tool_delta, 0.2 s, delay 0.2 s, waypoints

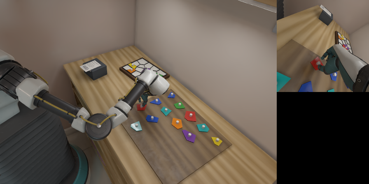R 49 723 699, 0 100 0, -51 0 86, 11, tips 15 28 125, 15 65 125, 6 44 74, -10 40 66, -22 39 59. Base. Camera 772, 3 68 73, 100 -4 0

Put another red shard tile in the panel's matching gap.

R500500506500500501499t500500500i500500500m500500500l500500500 B500499500
